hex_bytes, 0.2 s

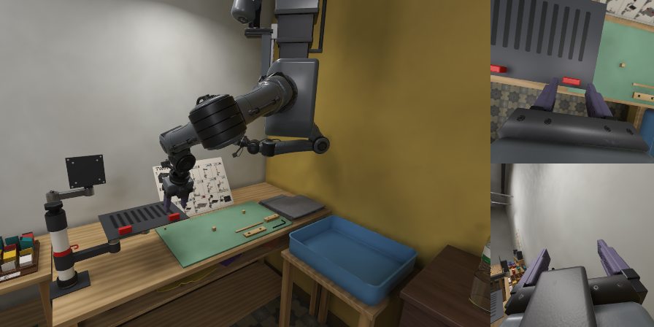R -136 182 1350, -91 -39 11, 14 -6 99, 94. L -248 393 841, -23 93 30, 80 1 61, 53. Base. Camera 1394, 1 26 97, 100 -2 0

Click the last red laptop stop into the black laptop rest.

80080080080080080000073A806688808805802036800800800
